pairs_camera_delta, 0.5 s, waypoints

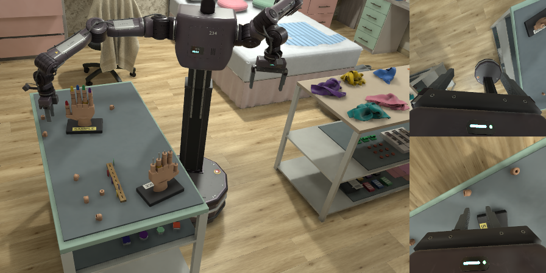R -721 -93 1768, -10 80 59, -6 -59 80, 36. L 248 -203 1532, -10 80 59, -100 -8 -6, 110. Base. Camera 1978, 10 -80 -59

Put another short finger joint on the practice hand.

R: position x=-81 y=-26 z=+96 rotation rx=-0.8 ry=+8.0 rz=+6.0 | L: position x=+0 y=+0 z=+0 rotation rx=+0.1 ry=+0.0 rz=+0.1 | base forward=+0 left=+0 turn_left=+0.0
